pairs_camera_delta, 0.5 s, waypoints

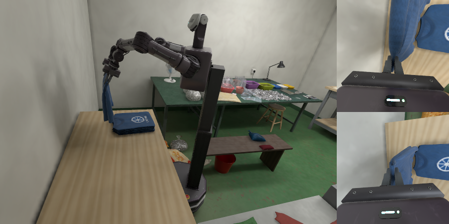R -503 -298 1371, -48 83 28, 81 30 51, 10. L -439 -205 1206, -48 83 27, 81 30 51, 7. Base. Camera 852, 9 -88 -46

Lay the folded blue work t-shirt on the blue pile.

R: position x=-19 y=+61 z=+26 rotation rx=-0.8 ry=-1.4 rz=+2.3 grip=-4 | L: position x=-18 y=+60 z=+27 rotation rx=-0.9 ry=-1.1 rz=+2.5 grip=-3 | base forward=+0 left=+0 turn_left=+0.0
